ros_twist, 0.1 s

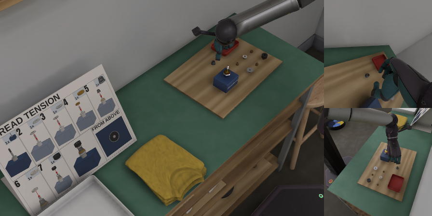R 631 -30 82, 1 0 -100, 57 -82 0, 16, tips 17 25 107, 17 69 108, 6 43 74, -10 41 66, -21 39 60. Base. Camera -57 991 1186, 45 -46 -76, -72 -69 0

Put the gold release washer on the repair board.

twist: {linear: {x: -0.183, y: 0.103, z: 0.068}, angular: {x: 0.00, y: 0.00, z: 0.00}}
gripper: {position: 0.016}
thumb: {thumb_x: 0.000, thumb_y: 0.000, thumb_z: 0.000}
index: {index_x: 0.000, index_y: 0.000, index_z: 0.000}
middle: {middle_x: 0.000, middle_y: 0.000, middle_z: 0.000}
ring: {ring_x: 0.000, ring_y: 0.000, ring_z: 0.000}
little: {little_x: 0.000, little_y: 0.000, little_z: 0.000}
cmd_vel: {linear: {x: 0.000, y: 0.000}, angular: {z: 0.00}}
